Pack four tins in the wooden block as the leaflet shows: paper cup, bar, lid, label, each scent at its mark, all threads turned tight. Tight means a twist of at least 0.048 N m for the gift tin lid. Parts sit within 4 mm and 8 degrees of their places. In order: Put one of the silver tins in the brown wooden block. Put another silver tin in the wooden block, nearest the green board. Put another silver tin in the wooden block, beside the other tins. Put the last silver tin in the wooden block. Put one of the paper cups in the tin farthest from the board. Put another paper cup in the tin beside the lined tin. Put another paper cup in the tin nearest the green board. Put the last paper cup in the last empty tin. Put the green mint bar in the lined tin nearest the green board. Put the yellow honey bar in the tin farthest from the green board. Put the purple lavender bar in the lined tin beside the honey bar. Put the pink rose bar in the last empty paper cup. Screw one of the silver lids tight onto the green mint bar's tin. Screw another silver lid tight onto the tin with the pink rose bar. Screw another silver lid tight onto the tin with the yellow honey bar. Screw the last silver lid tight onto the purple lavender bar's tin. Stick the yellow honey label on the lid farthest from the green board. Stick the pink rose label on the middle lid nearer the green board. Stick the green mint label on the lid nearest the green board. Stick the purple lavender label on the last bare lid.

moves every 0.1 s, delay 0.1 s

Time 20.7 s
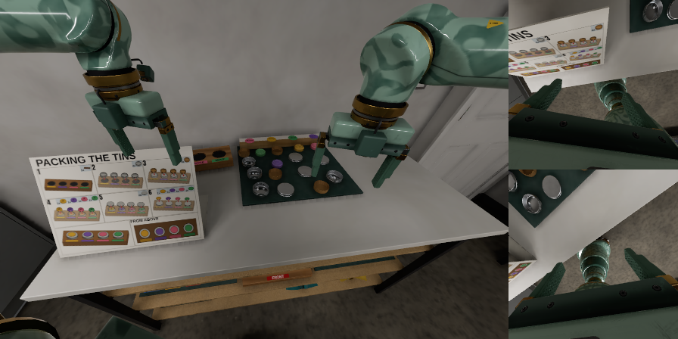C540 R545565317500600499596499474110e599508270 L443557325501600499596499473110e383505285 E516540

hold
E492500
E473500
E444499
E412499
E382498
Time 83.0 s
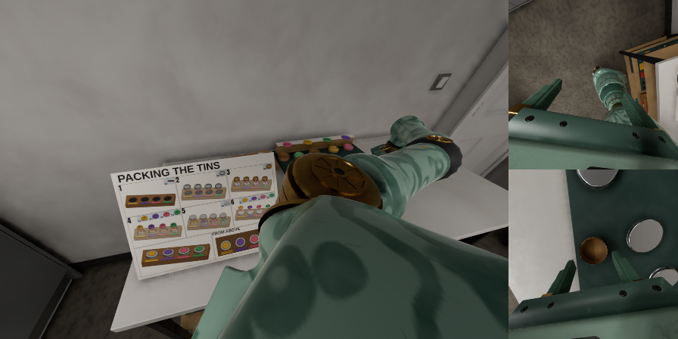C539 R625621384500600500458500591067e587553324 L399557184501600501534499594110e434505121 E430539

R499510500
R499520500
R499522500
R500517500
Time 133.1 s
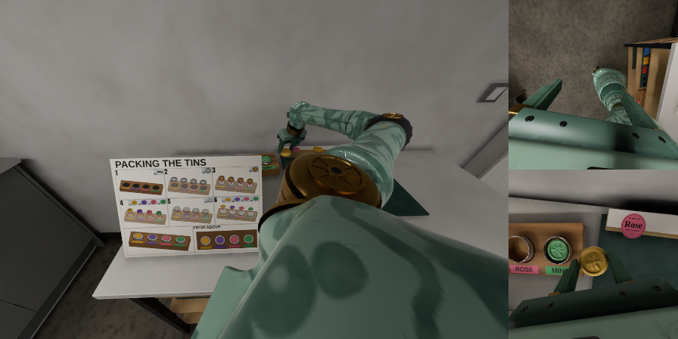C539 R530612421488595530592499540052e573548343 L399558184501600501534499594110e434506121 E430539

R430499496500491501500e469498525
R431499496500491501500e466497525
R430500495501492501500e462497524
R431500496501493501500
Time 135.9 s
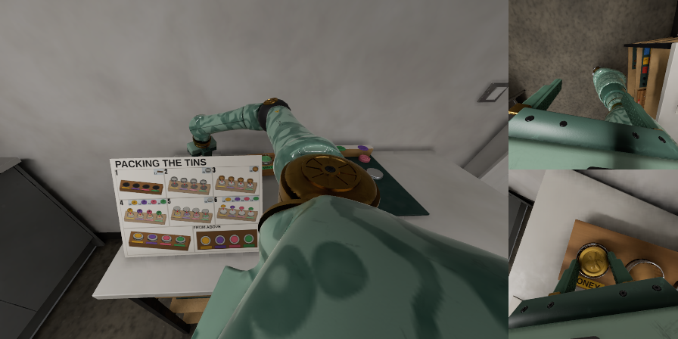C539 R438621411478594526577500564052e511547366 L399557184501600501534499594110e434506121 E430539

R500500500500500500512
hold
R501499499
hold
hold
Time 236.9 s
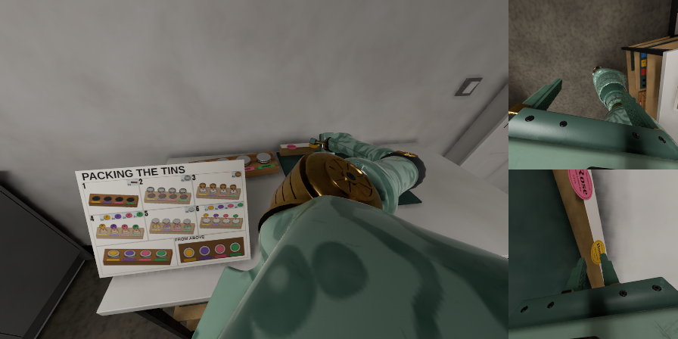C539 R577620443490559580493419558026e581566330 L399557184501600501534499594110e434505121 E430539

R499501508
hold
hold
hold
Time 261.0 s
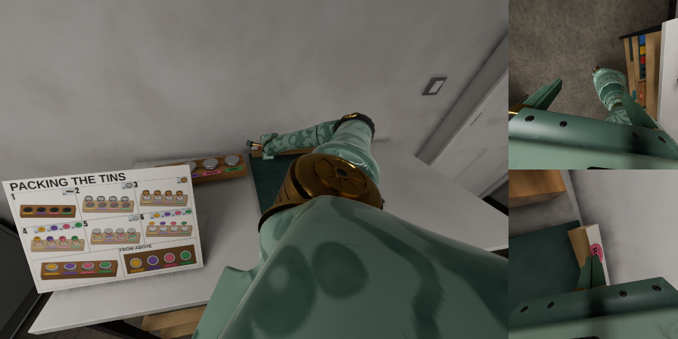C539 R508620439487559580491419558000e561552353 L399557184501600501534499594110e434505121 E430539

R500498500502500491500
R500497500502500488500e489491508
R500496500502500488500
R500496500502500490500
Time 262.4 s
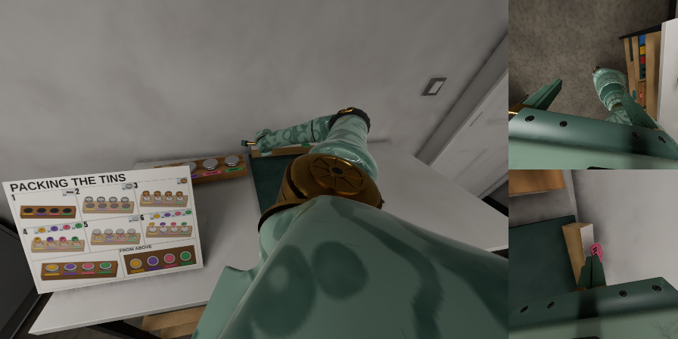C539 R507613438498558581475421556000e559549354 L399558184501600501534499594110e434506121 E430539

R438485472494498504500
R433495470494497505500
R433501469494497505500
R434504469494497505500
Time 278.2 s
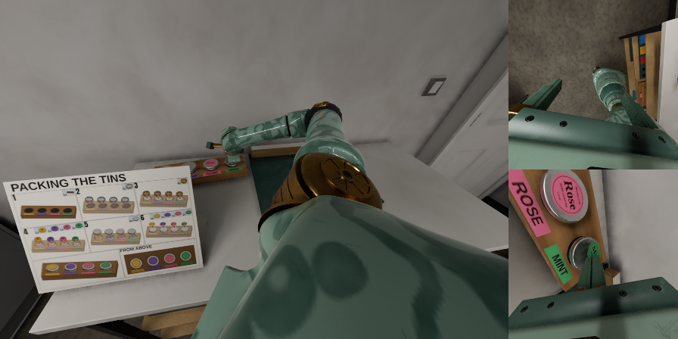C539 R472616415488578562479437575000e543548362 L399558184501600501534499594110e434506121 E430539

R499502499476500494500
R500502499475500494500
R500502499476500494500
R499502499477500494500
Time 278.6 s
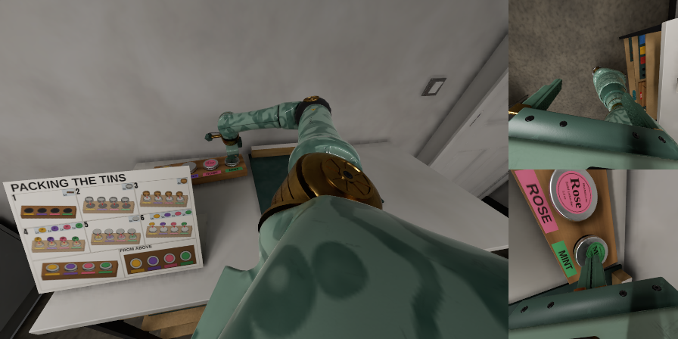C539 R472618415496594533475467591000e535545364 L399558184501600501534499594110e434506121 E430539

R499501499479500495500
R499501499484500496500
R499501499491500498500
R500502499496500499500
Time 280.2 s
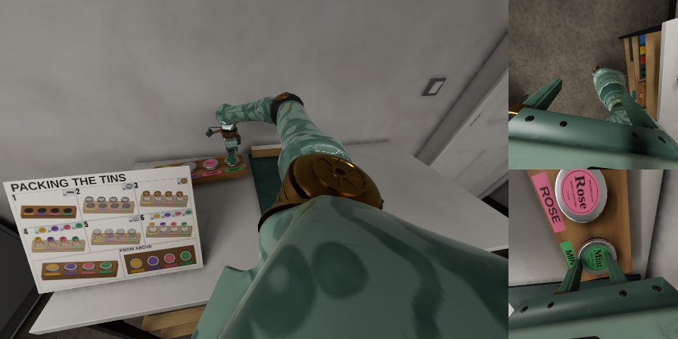C539 R471622415500600500473500596042e519544366 L399558184501600501534499594110e434506121 E430539

hold
hold
hold
R500498500
R501496498500500500471
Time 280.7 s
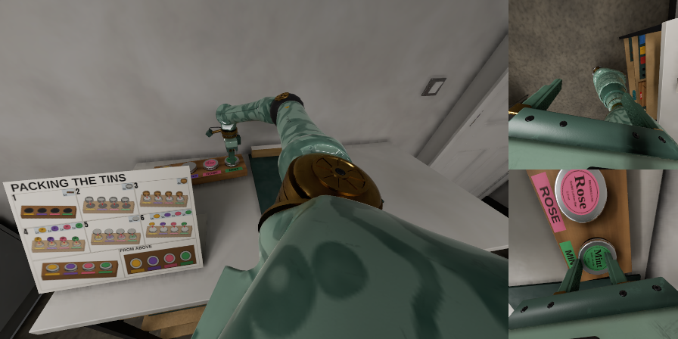C539 R471622415500600500473500596042e519544366 L399558184501600501534499594110e434506121 E430539

R502496492
R504498487
R503502489
R502505495
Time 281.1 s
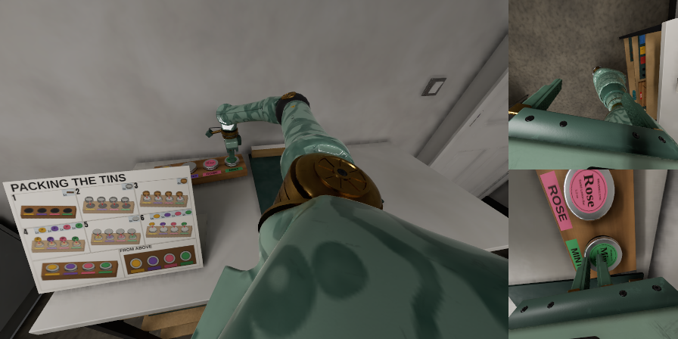C539 R472621412500600501473499596013e523544366 L399558184501600501534499594110e434506121 E430539

hold
hold
R500498500
R499496502
R492496510
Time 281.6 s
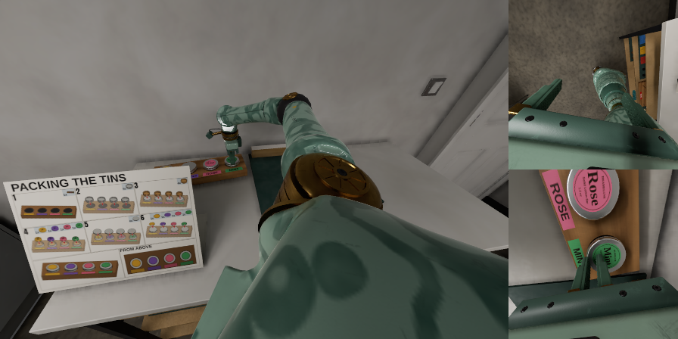C539 R472621411500600500473500596013e524544366 L399558184501600501534499594110e434506121 E430539

R486498516
R488502512
R495505505
hold
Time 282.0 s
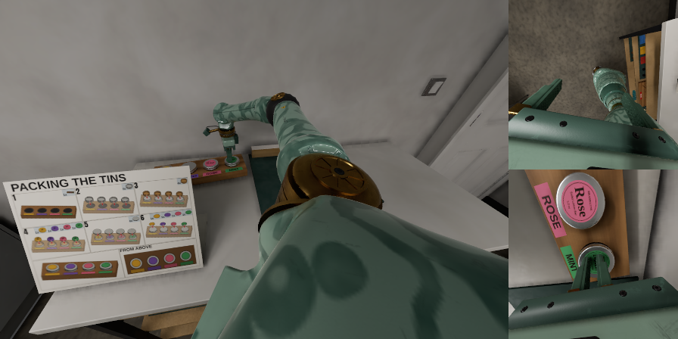C539 R468621416500600500473500596013e516544366 L399558184501600501534499594110e434506121 E430539

hold
R501498501
R502496501
R511496503
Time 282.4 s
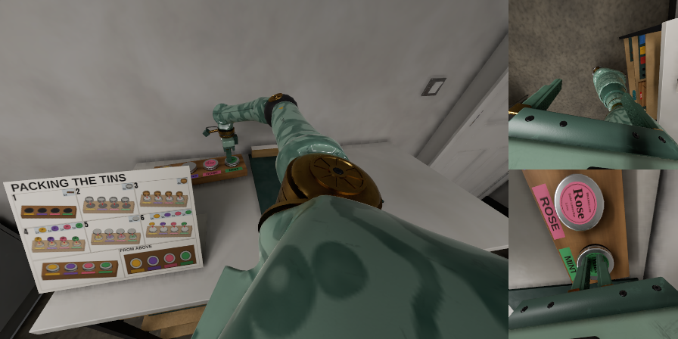C539 R468621416500600500473500596013e515544366 L399558184501600501534499594110e434506121 E430539

R519498504
R515502503
R506505502
hold
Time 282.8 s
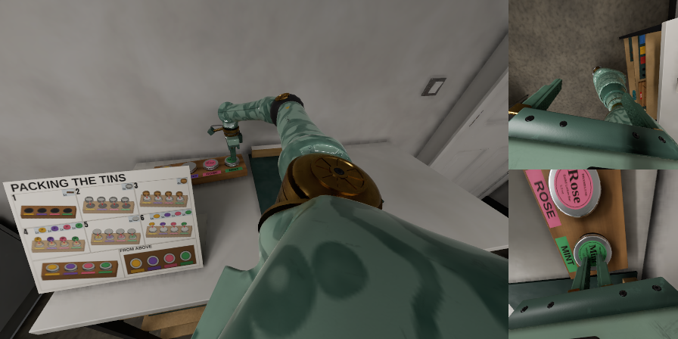C539 R473621417500600500473500596013e519544366 L399558184501600501534499594110e434506121 E430539

hold
hold
hold
R510491502503501501500
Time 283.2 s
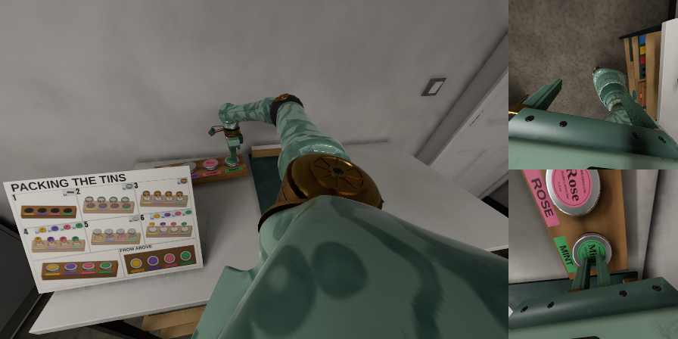C539 R473622418500600500473500596013e519545366 L399558184501600501534499594110e434506121 E430539

R523483506507501502500
R544483512512501503500
R559491516516501503514
R567497518518501504500
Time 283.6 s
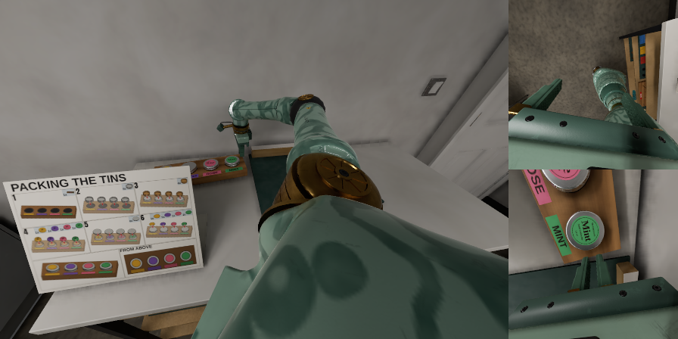C539 R486616421497599513474487596013e533545365 L399558184501600501534499594110e434506121 E430539

R567500519518501504500e563520472
R568501519518502504500e557523467
R567501518519502504500
R567501518519501504500
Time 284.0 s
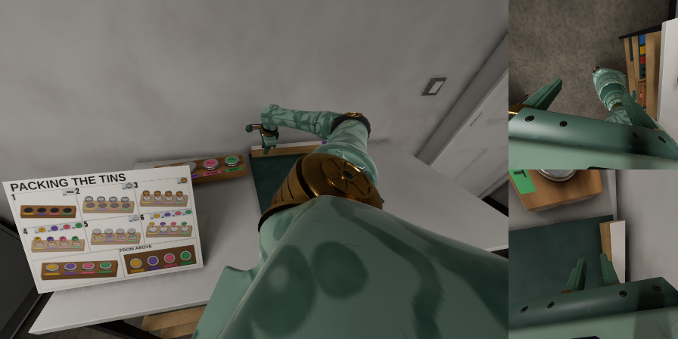C539 R513616429491592538478461590027e559552354 L399557184501600501534499594110e434506121 E430539

R568501518519501504500e536521464
R568501518518501504500e529524464
R568501517518501504500e523523466
R567500517519501504500e516523471
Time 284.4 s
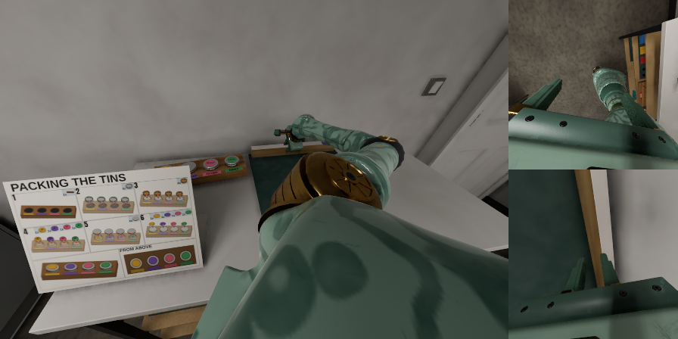C539 R541616436487579560482438576027e575561339 L399558184501600501534499594110e434506121 E430539

R565499516518501505500e509524477
R555499513515501504500
R542499510512501503500
R523499506
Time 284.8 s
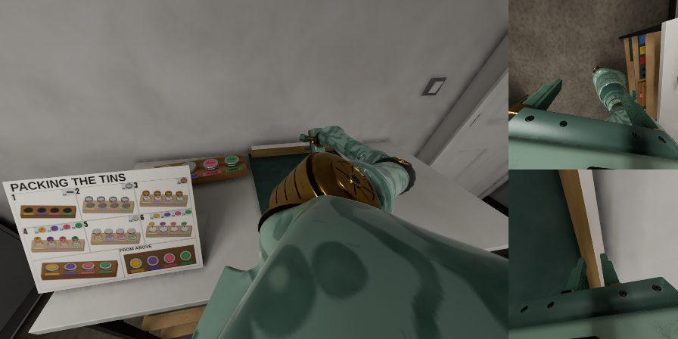C539 R567616443483561578487420559027e579571329 L399557184501600501534499594110e434506121 E430539

R508499503503501501500
hold
hold
B499499500
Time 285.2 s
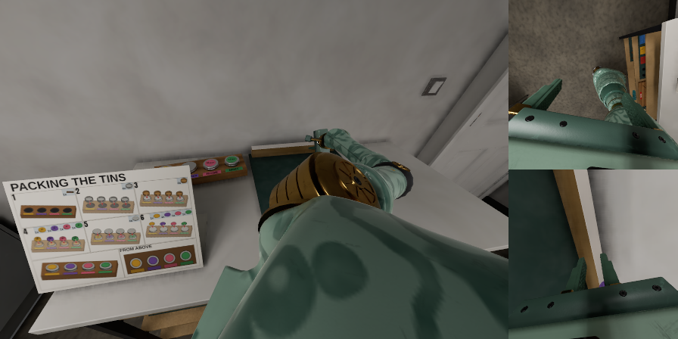C539 R569616444483558579488419557027e579572329 L399557184501600501534499594110e434506121 E430539

B494496497
B486492493
B477487489
B471483488
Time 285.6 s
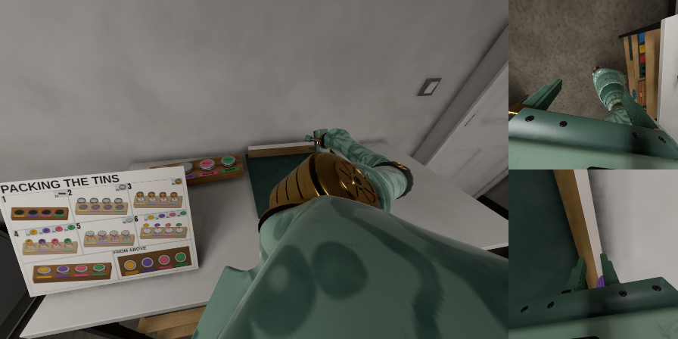C539 R569615444483558579488419557027e578572329 L399558184501600501534499594110e434506120 E430539

B470482487
B474484488
B481488491
hold
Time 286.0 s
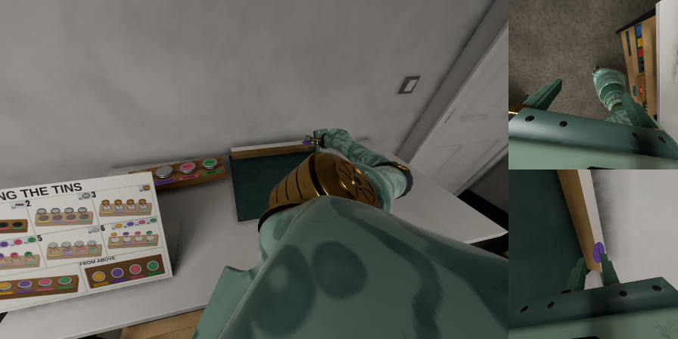C539 R569616443483558579488419557027e578572328 L399557184500600501534499594110e434506121 E430539

hold
hold
hold
hold
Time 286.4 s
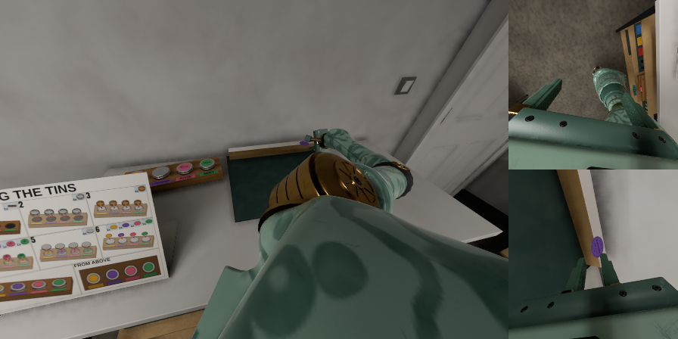C539 R569615444483558579488419557027e579572329 L399558184501600501534499594110e435506121 E430539

hold
hold
hold
hold
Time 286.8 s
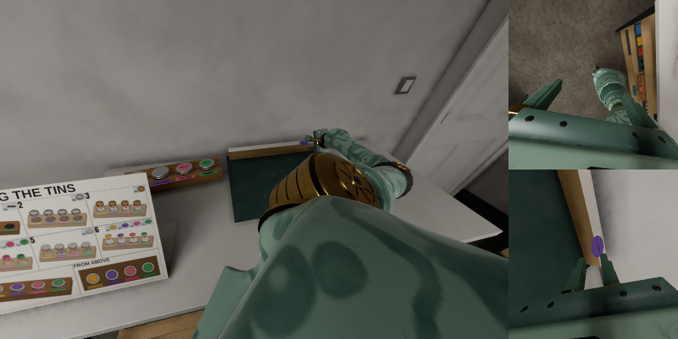C539 R569616444483558579488419557027e579572329 L399557184501600501534499594110e434506121 E430539

hold
hold
hold
hold
R498507508
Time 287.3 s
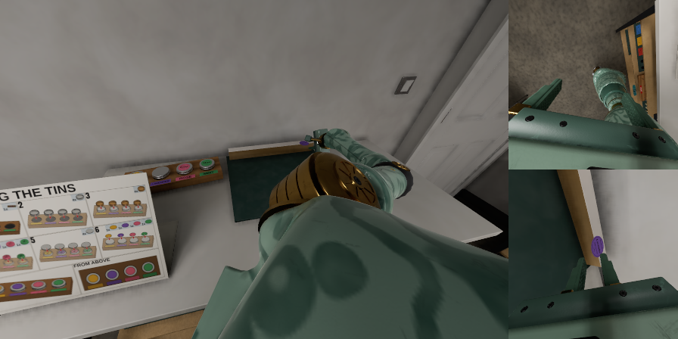C539 R569616444483558579488419557027e579572329 L399557184501600501534499594110e434506121 E430539

R496514517
R494513522
R495509520
R497503514
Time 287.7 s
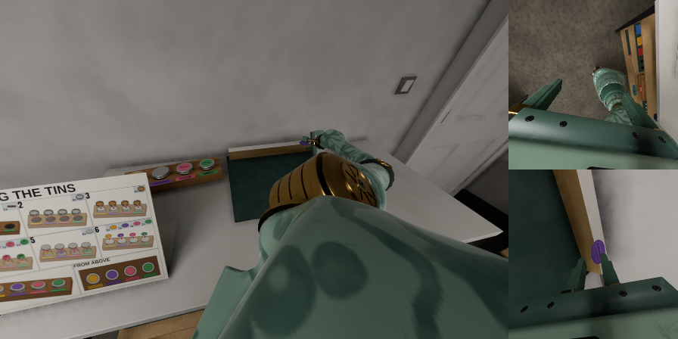C539 R567620450483558579488419557027e573575334 L399557184501600501534499594110e434506121 E430539

R499500508
R500500504
hold
hold
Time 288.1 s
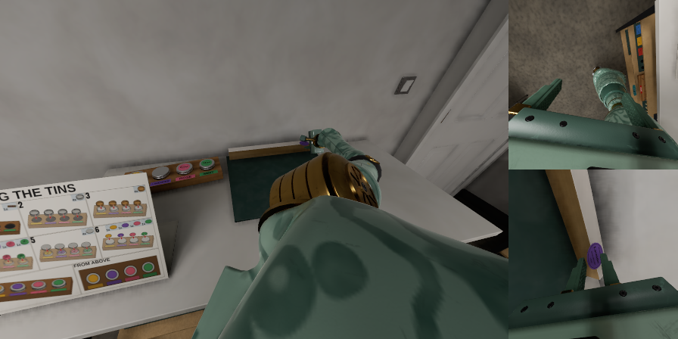C539 R566621454483558579488419557027e568575339 L399557184501600501534499594110e434506121 E430539

R500499500500500500473
hold
hold
hold
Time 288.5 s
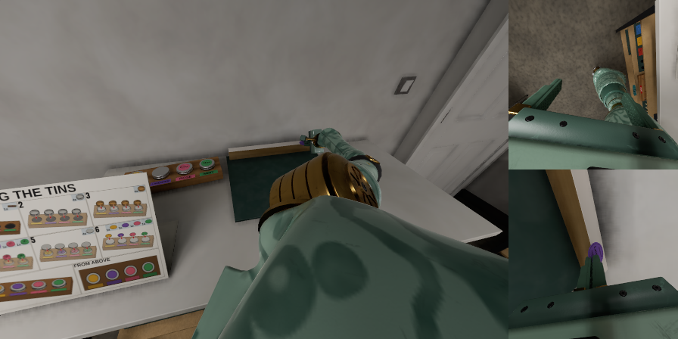C539 R566620454483558579488419557000e568575340 L399557184501600501534499594110e434506121 E430539

hold
hold
R499501500501500496500
R499500500501500491500
R500499500502500488500
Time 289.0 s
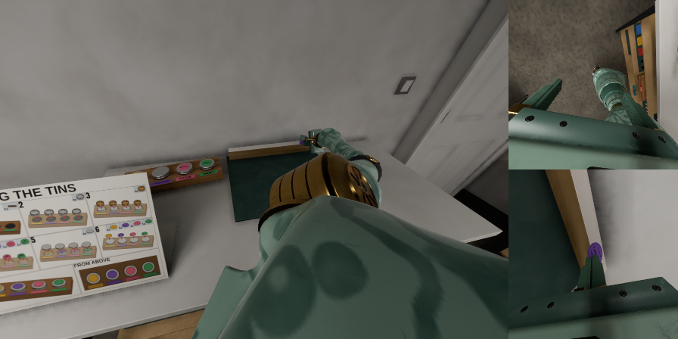C539 R566620454484558580486418556000e569575339 L399557184501600501534499594110e434506121 E430539

R500498500502500488500
R500497500502500491500
R500497500501500494500
R500498500
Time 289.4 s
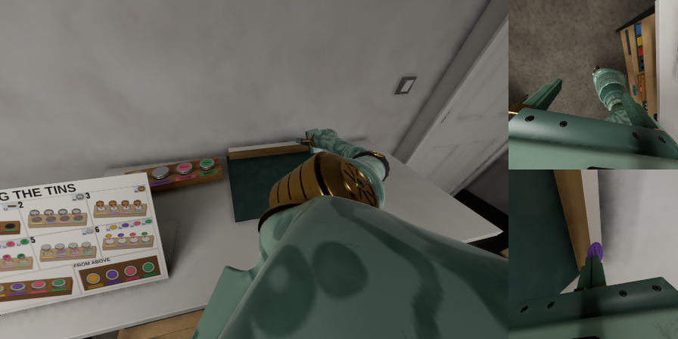C539 R566620454493558581474420554000e571571339 L399557184501600501534499594110e434506121 E430539

hold
hold
hold
hold
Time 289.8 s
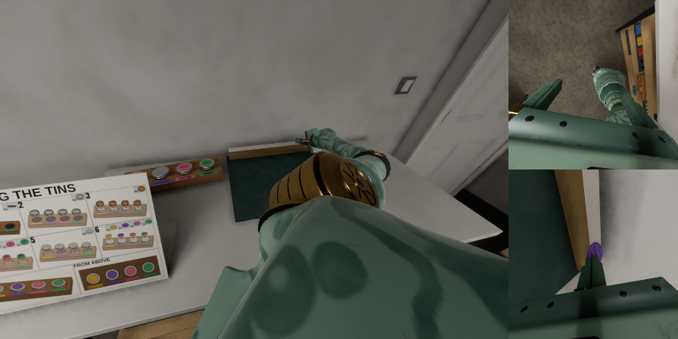C539 R566619454494557582472420554000e571571339 L399557184501600501534499594110e434506121 E430539

hold
R501500499
hold
hold
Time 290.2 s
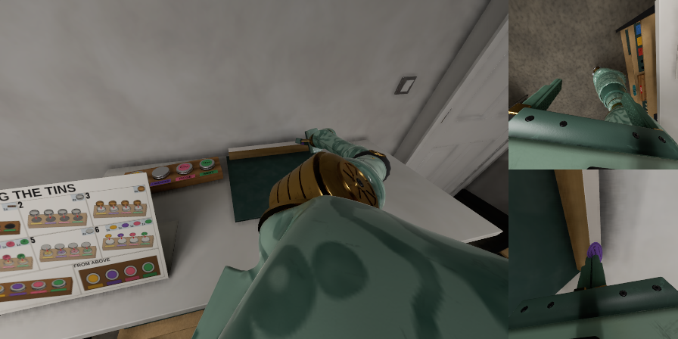C539 R566619454494557582472420554000e571571339 L399557184501600501534499594110e434506121 E430539

hold
R500484500
R497468498
R482457493498499501500e513484492
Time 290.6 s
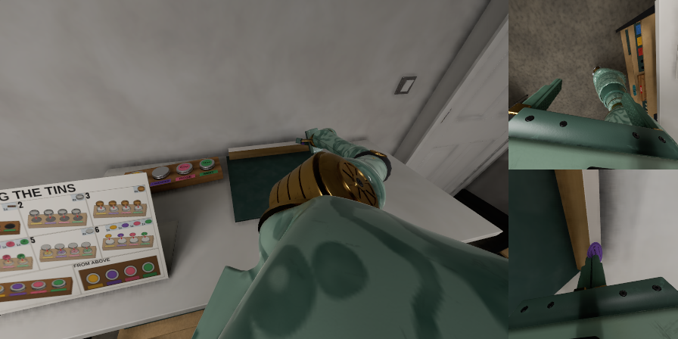C539 R567617453494557582473420554000e572570338 L399557184501600501534499594110e434506121 E430539

R467457488497499501500e511487493
R452466484497499502500e506493497
R443479481496500502500e502497498
R438489479496500502500e497501503
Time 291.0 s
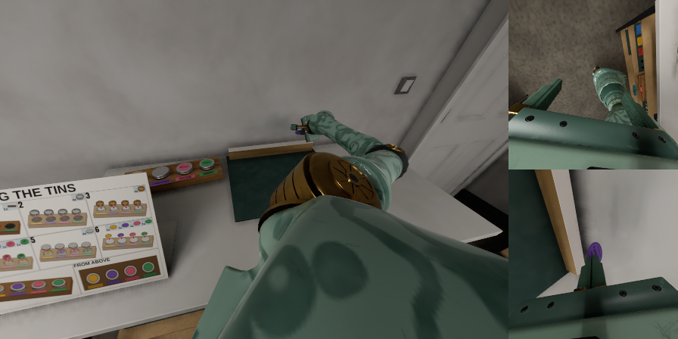C539 R552600448492560579474422557000e577565336 L399558184501600501534499594110e434506121 E430539

R436496478496499502500e493503507
R436499477496499502500e490501511
R436500477496499502500e487498515
R435501477496499502500e483494520
